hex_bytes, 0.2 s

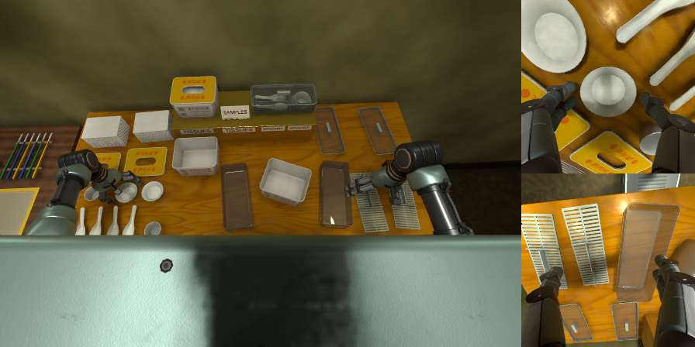R 360 687 251, 0 100 0, -100 0 0, 126, tips 0 -75 146, 12 74 147, -12 74 147. L -517 806 295, 0 100 0, -67 0 -74, 92, tips 0 55 146, 12 -54 147, -12 -54 147. Base. Head 0 65. Camera 834, 0 91 42, 100 0 0

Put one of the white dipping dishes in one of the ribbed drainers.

8008008008008008000008008008008008008008008008008097FB858800800800447800800800800800800800800800800800800800800
